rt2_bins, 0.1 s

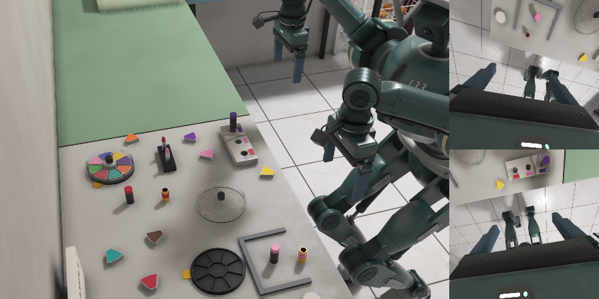R 398 -123 282, 0 0 -100, 0 -100 0, 110. L 454 276 259, 0 0 -100, 0 -100 0, 110. Base. Camera 922 889 938, -25 -73 -64, -95 32 0

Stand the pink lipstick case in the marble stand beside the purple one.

0 128 128 128 128 128 128 0 128 128 128 128 128 128 0 144 141 136
